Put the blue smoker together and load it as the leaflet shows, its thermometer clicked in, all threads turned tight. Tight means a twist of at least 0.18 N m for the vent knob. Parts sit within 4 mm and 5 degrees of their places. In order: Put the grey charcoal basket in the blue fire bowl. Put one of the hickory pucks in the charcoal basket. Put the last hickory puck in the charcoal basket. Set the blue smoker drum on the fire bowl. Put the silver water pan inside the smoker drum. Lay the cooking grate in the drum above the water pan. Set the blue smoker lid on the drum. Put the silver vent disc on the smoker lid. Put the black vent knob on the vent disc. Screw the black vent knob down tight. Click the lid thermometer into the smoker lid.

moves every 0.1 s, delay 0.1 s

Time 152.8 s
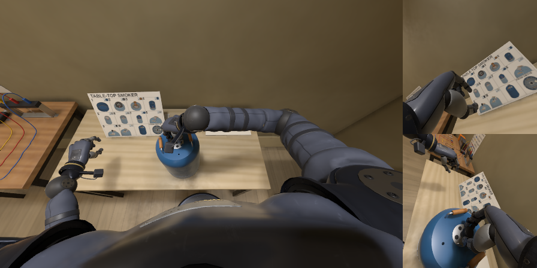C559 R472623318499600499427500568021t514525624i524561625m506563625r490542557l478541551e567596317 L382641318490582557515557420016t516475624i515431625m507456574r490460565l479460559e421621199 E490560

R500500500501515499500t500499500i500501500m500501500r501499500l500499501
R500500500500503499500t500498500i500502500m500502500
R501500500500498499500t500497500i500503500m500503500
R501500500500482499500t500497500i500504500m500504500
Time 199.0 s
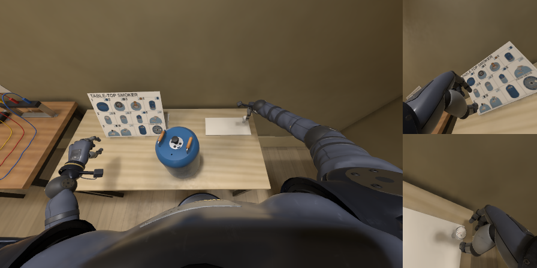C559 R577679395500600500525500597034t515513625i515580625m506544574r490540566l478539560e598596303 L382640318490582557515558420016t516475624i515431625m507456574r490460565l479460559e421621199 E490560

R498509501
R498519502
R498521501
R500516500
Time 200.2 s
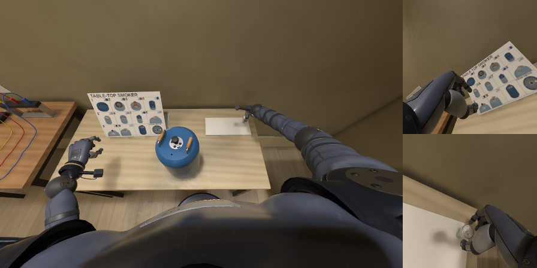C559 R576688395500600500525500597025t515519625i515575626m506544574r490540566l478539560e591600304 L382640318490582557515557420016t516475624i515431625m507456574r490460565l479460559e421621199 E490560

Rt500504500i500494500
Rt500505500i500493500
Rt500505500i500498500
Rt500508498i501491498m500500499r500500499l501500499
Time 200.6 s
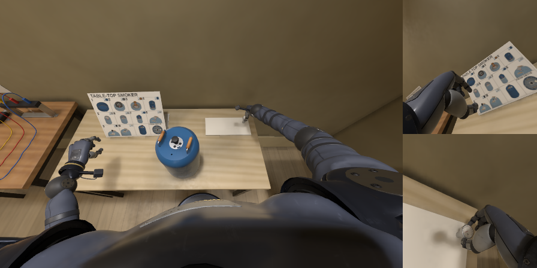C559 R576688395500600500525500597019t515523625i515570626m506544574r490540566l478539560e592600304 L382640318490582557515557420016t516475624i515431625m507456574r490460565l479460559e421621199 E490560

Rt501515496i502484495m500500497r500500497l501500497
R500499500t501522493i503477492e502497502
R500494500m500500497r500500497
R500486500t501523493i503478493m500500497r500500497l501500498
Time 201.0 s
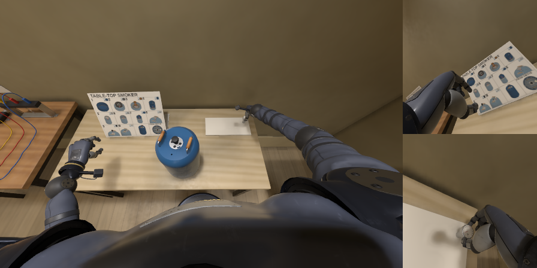C559 R576687395500600500525500597017t515524624i515568625m506544571r490540563l479539557e593599305 L382640318490582557515557420016t516475624i515431625m507456574r490460565l479460559e421621199 E490560

R500476500m500500497l501500498
R500469500t502522494m500500497r500500497l500500498
R500470500m500500497r500500497l500500498
R500476500
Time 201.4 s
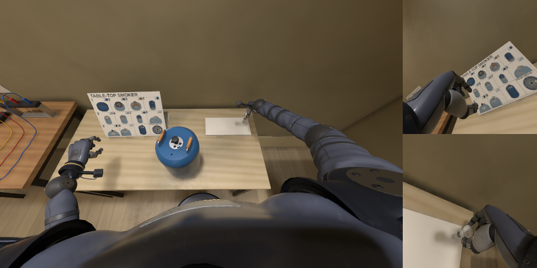C559 R576675395500600500525500597017t515524624i515568625m506544567r490540560l479539554e599594303 L382640318490582557515558420016t516475624i515431625m507456574r490460565l479460559e421621199 E490560

R500487500m500500497r500501497l500501498
hold
hold
Rm500501498r499501499l500501499
hold
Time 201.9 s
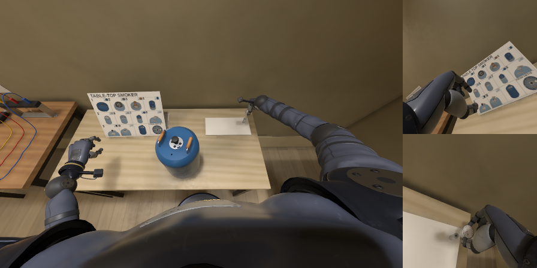C559 R576672395500600500525500597017t515524624i515568625m506545563r490541557l478541552e601593303 L382640318490582557515557420016t516475624i515431625m507456574r490460565l479460559e421621199 E490560

hold
R491494492500495500500t501523493r500502499l500501499
R481486484500489500500
R471477474500482500500e523485489
R463469466500477500500e525481489
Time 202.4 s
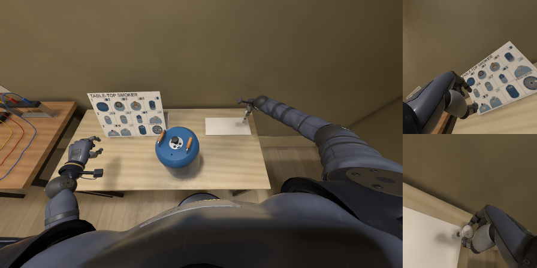C559 R571668391500600500514500599017t515524624i515568625m506545563r490543556l478542551e607590300 L382640318490582557515557420016t516475624i515431625m507456574r490460565l479460559e421621199 E490560

R458464463500475500500e524479489
R457462462500474500500
R457461463499473500500
R457461463499473500500
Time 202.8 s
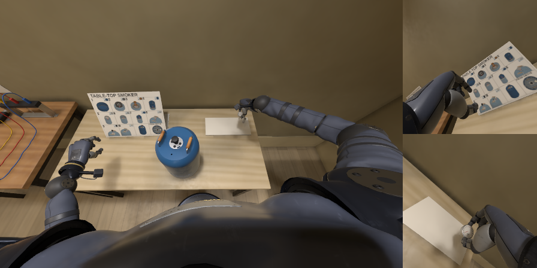C559 R554653375501600501477499597017t515524624i515568625m506545563r490543556l478542551e615582296 L382640318490582557515558420016t516475624i515431625m507456574r490460565l479460559e421621199 E490560

R457460463499473501500
R458460463499473501500
R458460463500473500500
R457460463500473500500
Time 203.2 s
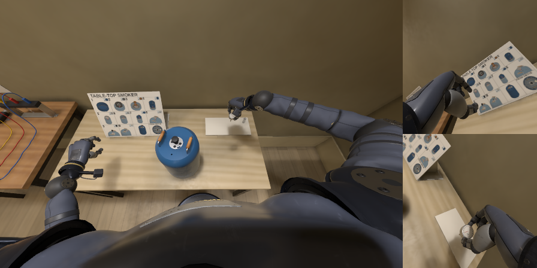C559 R536636359500600501442500581017t515524624i515568625m506545563r490543556l478542551e618576297 L382640318490582557515558420016t516475624i515431625m507456574r490460565l479460559e421621199 E490560

R456460463499473500500
R456461463499473500500e488491520
R456462463499473501500
R456463462499474501500
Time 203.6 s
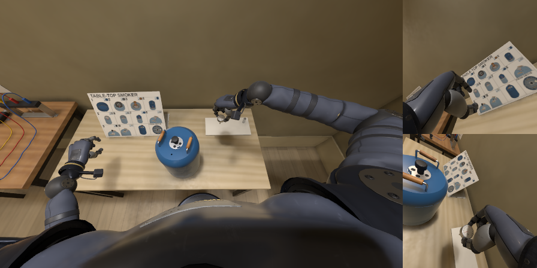C559 R518620343501600501415500552017t515524624i515568625m506545563r490543556l478542551e613572305 L382640318490582557515557420016t516475624i515431625m507456574r490460565l479460559e421621199 E490560

R455464461500474500500
R454466461500473500500
R453470460499473500500
R453475459499474500500
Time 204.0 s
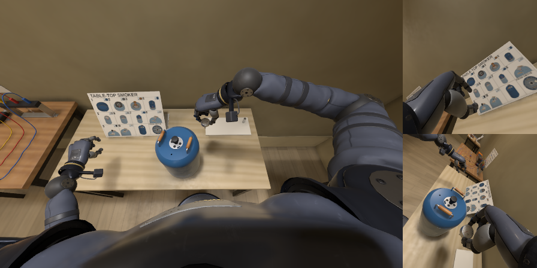C559 R499605326500600501401500515017t515524624i515568625m506545563r490543556l478542551e598571318 L382640318490582557515557420016t516475624i515431625m507456574r490460565l479460559e421621199 E490560

R452485458500474500500e447497529
R453498459500473500500
R462518467500475500500
R475534478499479501500
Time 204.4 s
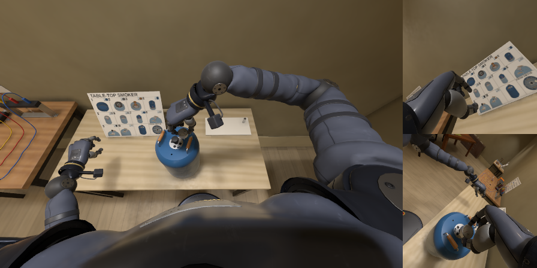C559 R479601308501600501403501476017t515524624i515568625m506545563r490543556l478542551e576573327 L382640318490582557515557420016t516475624i515431625m507456574r490460565l479460559e421621199 E490560

R488536488499485501500
R496527495500490501500
R500514499
R500505500
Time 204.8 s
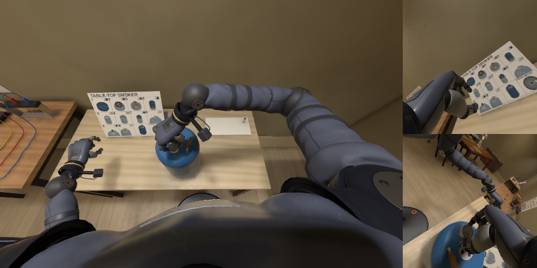C559 R473614303500600501410500456017t515524624i515568625m506545563r490543556l478542551e571579326 L382640318490582557515557420016t516475624i515431625m507456574r490460565l479460559e421621199 E490560

R500501500500500500500
Rt500522493i504478493
hold
hold
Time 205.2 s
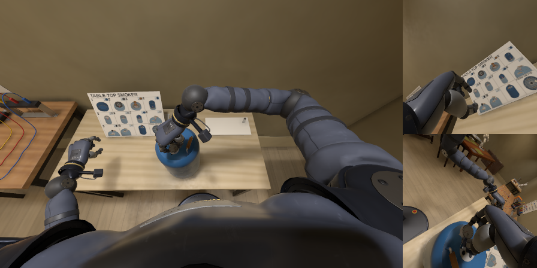C559 R474615303500600501410500456017t515524624i515568625m506545563r490543556l478542551e572579326 L382640318490582557515558420016t516475624i515431625m507456574r490460565l479460559e421621199 E490560

hold
R500503500
R500507501
R500508501t503522494
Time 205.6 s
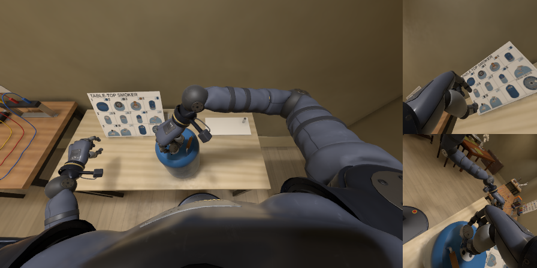C559 R474616303500600501410500456017t513524624i516568625m506545563r490543556l478542551e572580325 L382640318490582557515557420016t516475624i515431625m507456574r490460565l479460559e421621199 E490560

R500508500
R500508500
R500509500
R501509500
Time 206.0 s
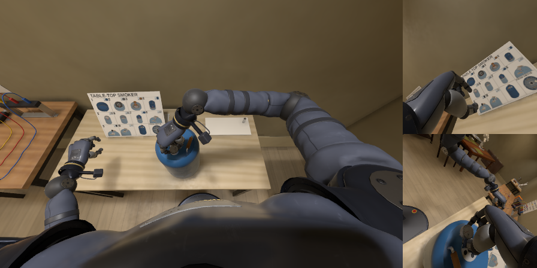C559 R473618304499600501410500456017t514524624i516568625m506545563r490543556l478542551e572581325 L382640318490582557515558420016t516475624i515431625m507456574r490460565l479460559e421621199 E490560

hold
hold
hold
R501508500t504522494
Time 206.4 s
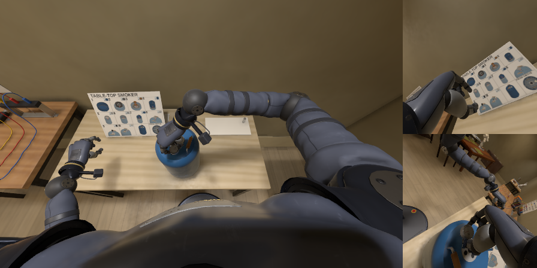C559 R473618304499600501410500456017t514524624i516568625m506545563r490543556l478542551e572581325 L382640318490582557515558420016t516475624i515431625m507456574r490460565l479460559e421621199 E490560

hold
hold
hold
R501501501499507499500
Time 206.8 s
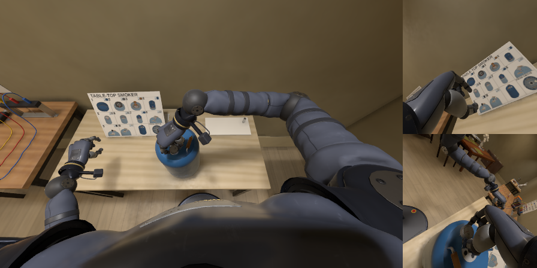C559 R473618304499600501410500456017t514524624i516568625m506545563r490543556l478542551e572581325 L382640318490582557515558420016t516475624i515431625m507456574r490460565l479460559e421621199 E490560

R500495501499513499500
R496492501500516499500
R492490501500517499500
R488492500500516500500
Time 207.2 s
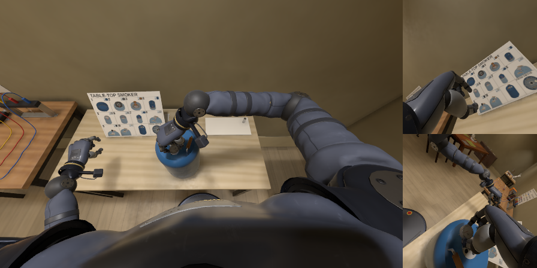C559 R472616304501600501404501474018t516524624i516568625m506545563r490543556l478542551e571581325 L382640318490582557515557420016t516475624i515431625m507456574r490460565l479460559e421621199 E490560

R488496500500514500500
R492499501500508500500
hold
hold
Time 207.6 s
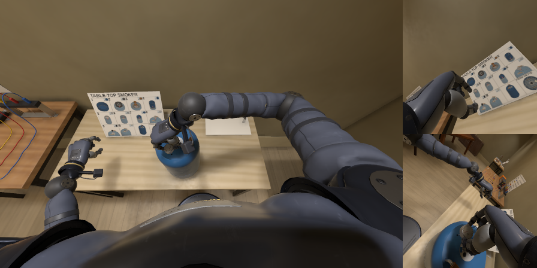C559 R469614304501600500401501490018t516524624i516568625m506545563r490543556l478542551e568582326 L382640318490582557515558420016t516475624i515431625m507456574r490460565l479460559e421621199 E490560

R501499500500500500500
hold
hold
hold
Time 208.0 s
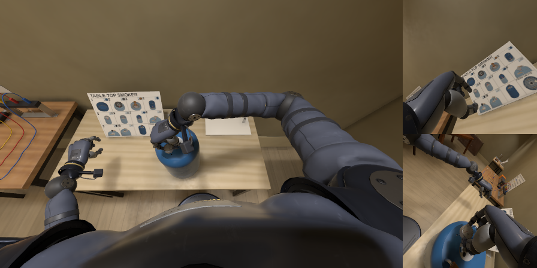C559 R469614304501600500401501490018t516524624i516568625m506545563r490543556l478542551e568582326 L382640318490582557515558420016t516475624i515431625m507456574r490460565l479460559e421621199 E490560

R500504499
R501507499
R501508499
R500507499
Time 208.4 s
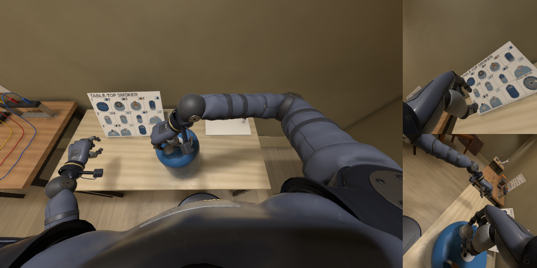C559 R469616304501600500401501490018t516524624i516568625m506545563r490543556l478542551e569583325 L382640318490582557515557420016t516475624i515431625m507456574r490460565l479460559e421621199 E490560

R500507499
R500507500
R500507501
R501507500t503523494i502479494
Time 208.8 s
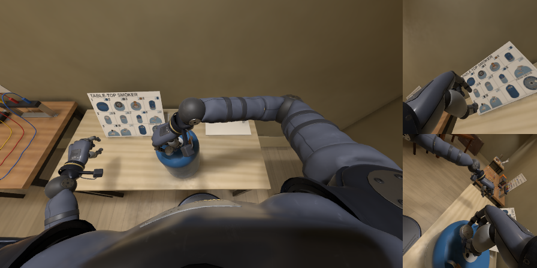C559 R469619304501600500401501490018t516524624i516568625m506545563r490543556l478542551e569584324 L382640318490582557515557420016t516475624i515431625m507456574r490460565l479460559e421621199 E490560

hold
R500502499
R500500500
hold
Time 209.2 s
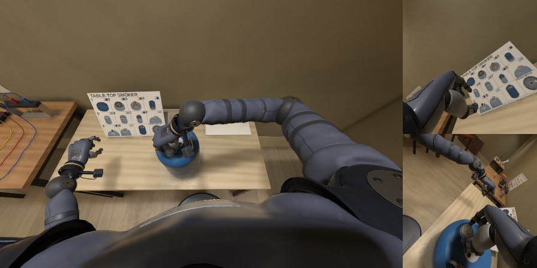C559 R469621304501600500401501490017t517525624i514569626m506545563r490543556l478542551e569585324 L382640318490582557515557420016t516475624i515431625m507456574r490460565l479460559e421621199 E490560

hold
Rt501521494i504477493
hold
hold
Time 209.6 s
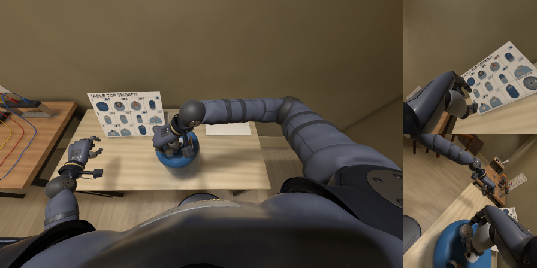C559 R469621304501600500401501490017t517525624i515569626m506545563r490543556l478542551e569585324 L382640318490582557515557420016t516475624i515431625m507456574r490460565l479460559e421621199 E490560

R500502500501500501500t501530490i505468488
R501506501t502532488i506466486
R501509501t502533487i504465485
R501512501
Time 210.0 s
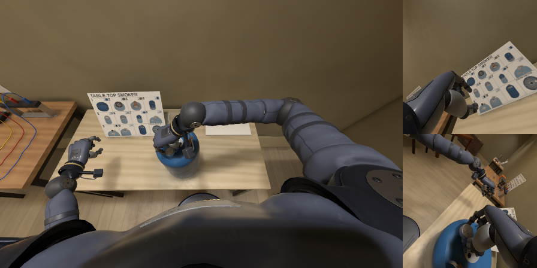C559 R468622304499600501401500490017t515525624i516569626m506545563r490543556l478542551e570586323 L382640318490582557515558420016t516475624i515431625m507456574r490460565l479460559e421621199 E490560

R501514500
R501511501
R501512501
R501513501
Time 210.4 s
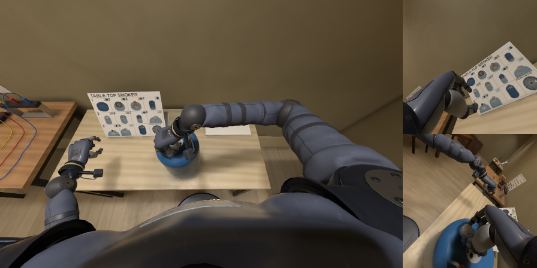C559 R468624305499600501401499490017t516525624i516568626m506545563r490543556l478542551e570587323 L382640318490582557515558420016t516475624i515431625m507456574r490460565l479460559e421621199 E490560

R501514500
R502515501
R502515501
R501514501
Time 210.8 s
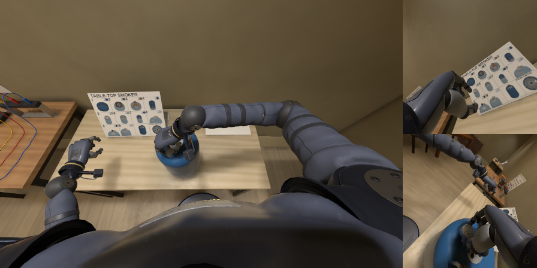C559 R468626304499600501401499490017t516525624i516568625m506545563r490543556l478542551e570588322 L382640318490582557515558420016t516475624i515431625m507456574r490460565l479460559e421621199 E490560

R501511501
R502511500
R502511500
hold
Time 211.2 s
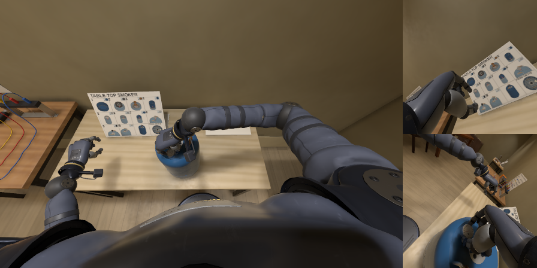C559 R468628304499600501401499490017t516525624i516568625m506545563r490543556l478542551e571589322 L382640318490582557515558420016t516475624i515431625m507456574r490460565l479460559e421621199 E490560

hold
hold
R500500501
R501500501
R501499500
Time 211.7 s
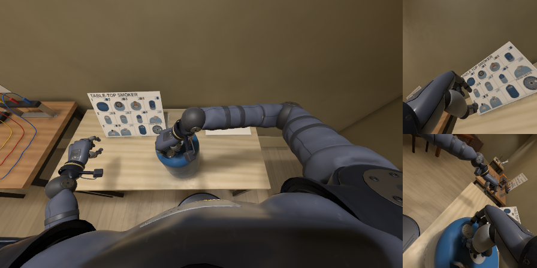C559 R469628304500600501401500490017t516524624i516568625m506545563r490543556l478542551e571589322 L382640318490582557515557420016t516475624i515431625m507456574r490460565l479460559e421621199 E490560

R501497500
R501497500500500500500
hold
hold
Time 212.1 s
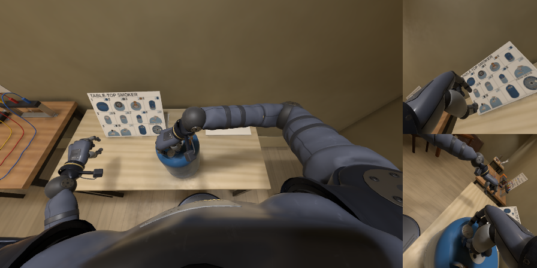C559 R469627304500600501401500490017t516524624i516568625m506545563r490543556l478542551e571589321 L382640318490582557515557420016t516475624i515431625m507456574r490460565l479460559e421621199 E490560

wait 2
R500500499t502527492i503474491
Rt501509498i501491498
R500500500t500499500i501501500
Rt500498500i501502500
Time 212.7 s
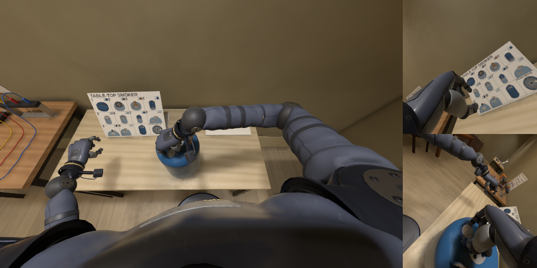C559 R469627304500600501401500490018t516523624i515568625m506545563r490543556l478542551e571589321 L382640318490582557515557420016t516475624i515431625m507456574r490460565l479460559e421621199 E490560

Rt500497500i501503500
Rt500497500i500504500
Rt500492500i500508500m500499505r500498504l500498503
Rt499494500m500499506r500499504l500499503
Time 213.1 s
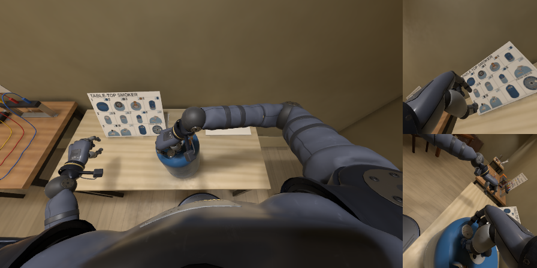C559 R469627304500600501401500490024t516520624i516573626m506545563r490543556l478542551e571589322 L382640318490582557515557420016t516475624i515431625m507456574r490460565l479460559e421621199 E490560

Rt499497500m500500506r500498507l501498506
Rm500500506r500500504l501499502
R500498500i499500500m500500505r500500504l501498503
R500486500m500499504r500500502l501499503
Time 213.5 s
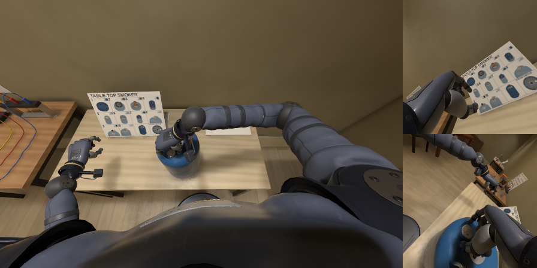C559 R469627304500600501401500490031t515515624i516578626m506544571r490541563l478540556e571588322 L382640318490582557515557420016t516475624i515431625m507456574r490460565l479460559e421621199 E490560

R500472500m500500502r500500502
R500457500r500500502
R500450500r500499501l500500501
R500457499r500499501
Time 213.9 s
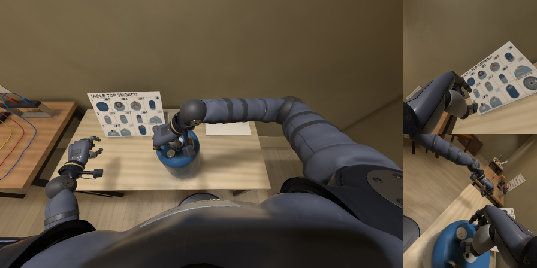C559 R469613304500600501401500490031t515515624i515578626m506544574r490541565l479539559e568581326 L382640318490582557515558420016t516475624i515431625m507456574r490460565l479460559e421621199 E490560

R500470499
R500484500
hold
hold
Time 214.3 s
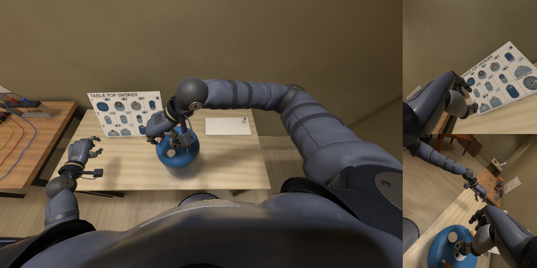C559 R469603304500600501401500490031t515515624i515578626m506544574r490540566l479539559e567576328 L382640318490582557515558420016t516475624i515431625m507456574r490460565l479460559e421621199 E490560

R501500500
hold
R500500500
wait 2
R494494503498501506500
R488487507495503513500
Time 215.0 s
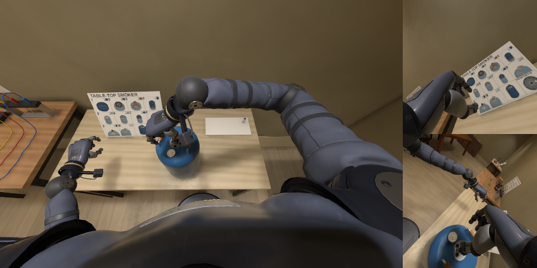C559 R468602304499600501401499490031t515515624i515578626m506544574r490540566l479539559e567577328 L382640318490582557515557420016t516475624i515431625m507456574r490460565l479460559e421621199 E490560

R485479515493506522500
R485475525492509528500
R495476540492514530500
R507482551492519530500
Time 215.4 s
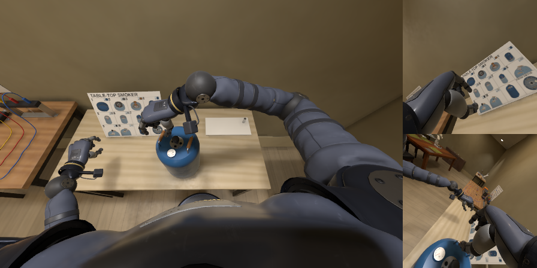C559 R461593312466594492406466502031t515515624i515578626m506544574r490540566l479539559e577586322 L382640318490582557515558420016t516475624i515431625m507456574r490460565l479460559e421621199 E490560

R521492557494522526500
R532502557496523521500
R540512553497523516500
R545519548498523511500
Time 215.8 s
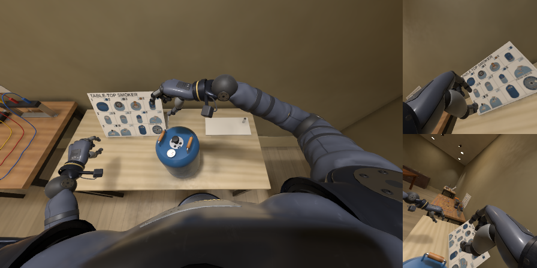C559 R469590336434575501429437533031t515515624i515578626m506544574r490540566l479539559e593595307 L382640318490582557515558420016t516475624i515431625m507456574r490460565l479460559e421621199 E490560

R548523541499522508500
R551526535499521505500
R553529530499520502500
R555531525499520500500
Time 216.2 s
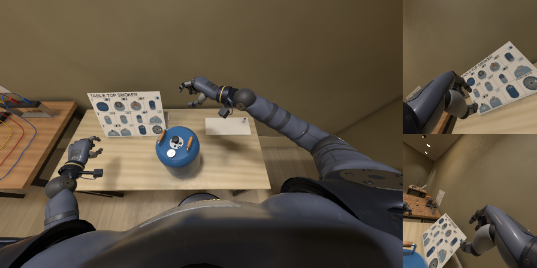C559 R490599354430568521450432553031t515515624i515578626m506544574r490540566l479539559e605601291 L382640318490582557515557420016t516475624i515431625m507456574r490460565l479460559e421621199 E490560

R556532519499519499500
R557532515500518498500
R558532511500517496500
R559532507499517495500
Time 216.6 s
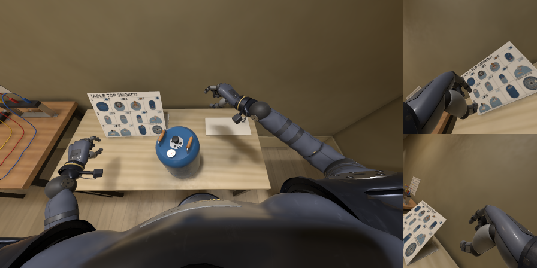C559 R514613363439569539465433565031t515515624i515578626m506544574r490540566l479539559e611605273 L382640318490582557515557420016t516475624i515431625m507456574r490460565l479460559e421621199 E490560

R560531502499517494500
R560530498499516493500
R561528494499515492500
R561527492499515492500
